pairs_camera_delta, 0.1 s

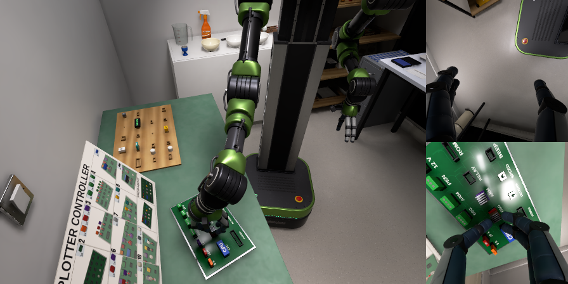R -1 257 722, 17 67 73, 98 -16 -8, 16, tips 0 -17 146, 12 16 147, -12 15 146. L 602 -41 1111, -1 92 38, 15 -37 92, 126, tips 0 75 145, 12 -74 147, -12 -74 147. Base. Camera 1594, -4 -72 -69

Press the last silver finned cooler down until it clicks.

R: position x=+6 y=-9 z=-4 rotation rx=-1.0 ry=+2.4 rz=-1.7 grip=+1 thumb thumb_x=+0 thumb_y=+0 thumb_z=+0 index index_x=+0 index_y=+0 index_z=+0 middle middle_x=+0 middle_y=+1 middle_z=+0 | L: position x=+0 y=+0 z=+0
